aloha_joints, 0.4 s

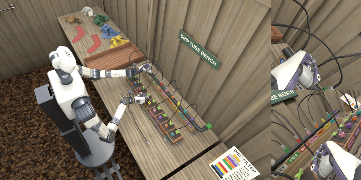R joints 9 11 -38 96 -48 -50 143, 602 -64 915, 78 50 -36, 54 -84 1, 0, tips 19 36 105, 19 57 107, 7 45 63, -10 43 56, -22 42 50. L joints 35 13 -36 70 -29 -27 145, 775 95 1002, 72 -66 -19, -67 -74 4, 0, tips 18 -37 105, 19 -57 109, 6 -45 62, -10 -43 56, -22 -42 51. Torso joints 784. Base. Camera 77 -832 2204, 29 53 -80, 87 -49 -1
[0.615, 0.224, -0.628, 1.228, -0.506, -0.467, 2.522, 0.00, 0.018, -0.037, 0.105, 0.019, -0.057, 0.109, 0.006, -0.045, 0.062, -0.010, -0.043, 0.056, -0.022, -0.042, 0.051, 0.160, 0.186, -0.671, 1.672, -0.840, -0.876, 2.495, 0.00, 0.019, 0.036, 0.105, 0.019, 0.057, 0.107, 0.007, 0.045, 0.063, -0.010, 0.043, 0.056, -0.022, 0.042, 0.050, 0.784, 0.000, 0.000, 0.000]

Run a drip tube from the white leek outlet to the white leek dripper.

[0.617, 0.222, -0.632, 1.215, -0.498, -0.467, 2.521, 0.01, 0.021, -0.059, 0.091, 0.024, -0.034, 0.091, 0.006, -0.045, 0.062, -0.011, -0.043, 0.055, -0.022, -0.042, 0.050, 0.160, 0.183, -0.673, 1.660, -0.834, -0.875, 2.497, 0.00, 0.021, 0.056, 0.094, 0.024, 0.035, 0.090, 0.007, 0.045, 0.063, -0.010, 0.042, 0.056, -0.021, 0.041, 0.051, 0.783, 0.000, 0.000, 0.000]
